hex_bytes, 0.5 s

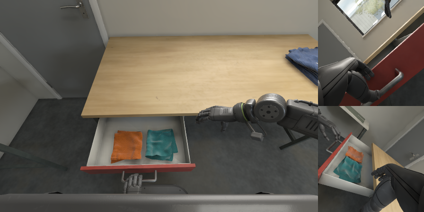R 200 472 240, -9 100 3, -94 -9 34, 81, tips 12 -11 103, 18 89 104, 3 90 105, -11 90 102, -24 88 86. L -77 601 56, -1 82 57, 2 57 -82, 33, tips 12 -16 104, 18 -62 106, 3 -62 105, -11 -63 102, -23 -64 92. Base. Head 0 54. Camera 1359, 0 81 58, 100 0 0

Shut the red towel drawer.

8008008008008008000008008008008008008008008008008008008008008008007F582C888800800800972800800800800800800800800800800800800800800800800800800800800
